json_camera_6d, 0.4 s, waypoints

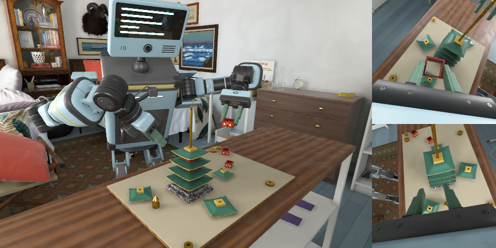R -87 48 714, 47 60 65, 67 23 -70, 42. L 157 -11 845, -33 88 -35, -88 -15 45, 39. Base. Camera 477, 2 -96 -29
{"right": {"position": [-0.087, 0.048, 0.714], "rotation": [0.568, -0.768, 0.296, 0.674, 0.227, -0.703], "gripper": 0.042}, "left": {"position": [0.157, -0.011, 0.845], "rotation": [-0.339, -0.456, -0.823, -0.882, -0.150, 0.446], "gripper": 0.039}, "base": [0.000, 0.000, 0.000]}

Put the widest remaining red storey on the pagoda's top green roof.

{"right": {"position": [-0.087, 0.049, 0.714], "rotation": [0.568, -0.768, 0.296, 0.674, 0.227, -0.703], "gripper": 0.042}, "left": {"position": [0.045, -0.086, 0.764], "rotation": [-0.503, -0.493, -0.709, -0.720, -0.214, 0.660], "gripper": 0.032}, "base": [0.000, 0.000, 0.000]}
